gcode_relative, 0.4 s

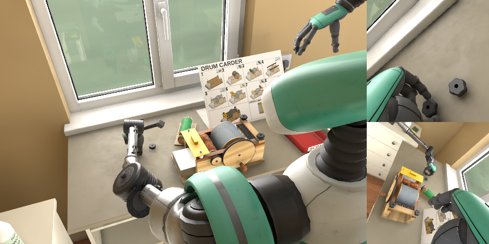R 477 -335 1280, -1 1 -100, 28 96 1, 96, tips 15 -12 123, 21 106 124, 4 106 125, -13 107 122, -28 104 102. L 701 264 865, -1 2 -100, -100 0 1, 17, tips 15 -26 124, 15 -71 125, 6 -45 63, -10 -43 56, -22 -42 51. Base. Camera -215 330 1655, 77 -23 -59, -32 -95 -5

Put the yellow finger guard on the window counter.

T2 G91 G1 X0.0 Y0.0 Z0.0 A0.0 B0.0 C0.0 S20.9
T2 M100 (thumb) -0.2 2.2 0.0
T2 M100 (middle) 0.0 0.8 8.7
T2 M100 (ring) 0.3 1.5 7.1
T2 M100 (little) 0.2 1.3 5.6
